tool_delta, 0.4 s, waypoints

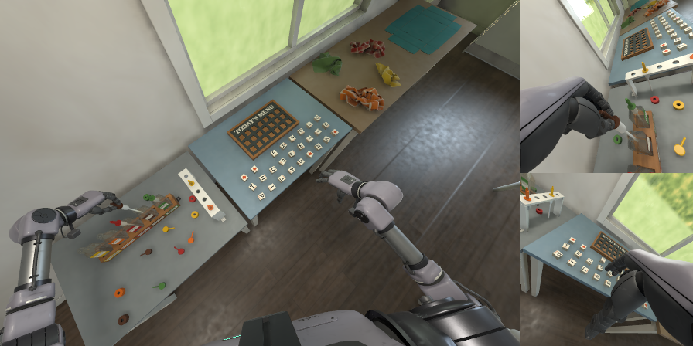R 285 698 197, 0 100 0, -60 0 80, 96, tips 15 -12 123, 26 105 124, 5 106 125, -16 106 122, -40 102 103. L -592 718 137, 7 100 4, -31 6 -95, 3, tips 15 -38 124, 21 -59 126, 5 -53 125, -12 -43 56, -28 -40 51. Base. Camera 1789, 0 93 36, 100 0 0

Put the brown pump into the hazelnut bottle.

Rt500500500i500500500r500500500 L496504575500500500497t502488496i499510497m500502499r500501501l500500500 B500500500
